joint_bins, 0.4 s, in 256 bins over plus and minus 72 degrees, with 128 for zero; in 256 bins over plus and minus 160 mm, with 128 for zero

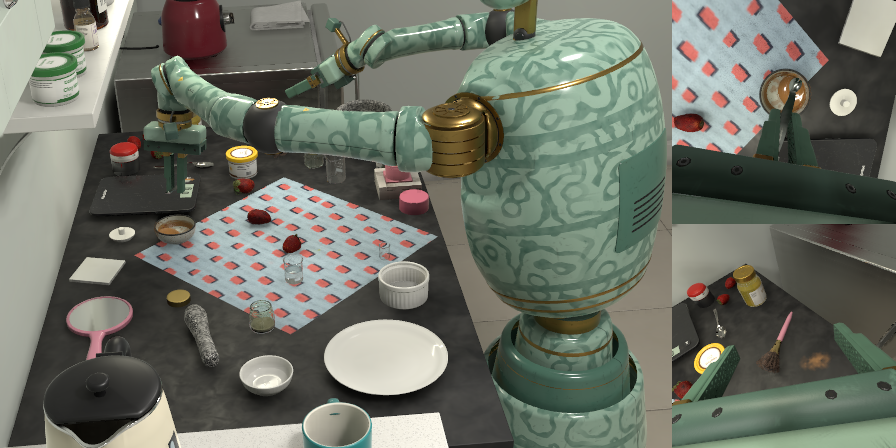R joints 96 30 -86 89 49 -63 -100, 740 -105 164, 84 18 -52, 22 -98 2, 110. L joints 102 27 -84 41 116 -119 -6, 678 350 111, -5 18 -98, 87 49 4, 11. Torso joints 205. Base. Camera -711 1485 1016, 57 -66 -49, -77 -64 -3

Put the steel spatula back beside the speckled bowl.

128 128 128 128 128 128 128 254 127 124 130 118 131 128 130 15 128 128 128 128
